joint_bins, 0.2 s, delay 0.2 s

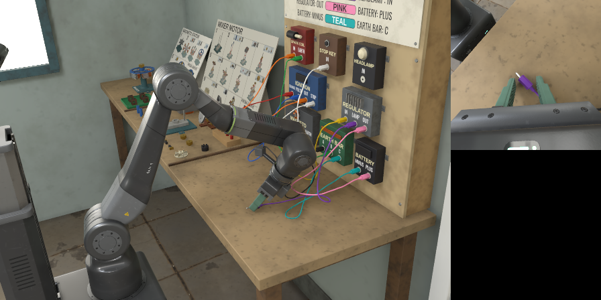R joints 9 38 75 22 95 -143, 489 -48 821, -37 44 -82, 76 65 0, 37. Torso joints 261. Base. Camera -46 -1096 1541, 36 83 -42, 91 -42 -6

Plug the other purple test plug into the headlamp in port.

128 128 129 128 126 125 0 128 128 128 128
